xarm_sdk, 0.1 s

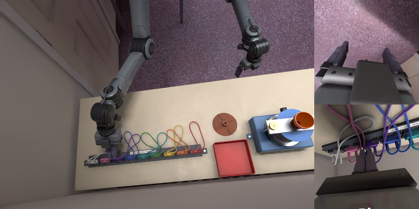R 586 -671 835, 57 -30 -77, 47 88 0, 6. L 444 130 629, 0 0 -100, 0 -100 0, 94. Base. Camera 791 -454 1638, -37 5 -93, 43 89 -12
right.set_servo_cartesian([586.3, -670.7, 834.8, -180.0, 40.0, 151.7])
right.set_gripper_position(55)
left.set_servo_cartesian([444.5, 130.2, 629.3, -180.0, 0.0, 0.0])
left.set_gripper_position(850)
base.move(0.0, 0.0, 0.0)

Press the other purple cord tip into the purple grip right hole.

right.set_servo_cartesian([586.3, -670.7, 829.8, -180.0, 40.1, 151.7])
right.set_gripper_position(0)
left.set_servo_cartesian([444.8, 130.2, 629.1, -180.0, 0.0, 0.0])
base.move(0.1, 0.0, 0.0)
